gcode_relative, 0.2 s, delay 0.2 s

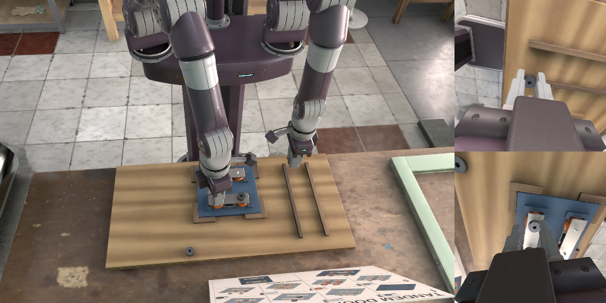R 448 -37 85, 0 0 -100, -94 -33 0, 31. L 330 202 58, 0 0 -100, 100 2 0, 20. Base. Camera 938 -75 899, -61 8 -79, 10 100 3

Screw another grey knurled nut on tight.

T1 G91 G1 X20.5 Y-11.8 Z-0.9 A0.1 B0.1 C22.3 S35.5
T2 G91 G1 X4.1 Y-28.5 Z6.7 A0.1 B-0.1 C6.9 S0.4
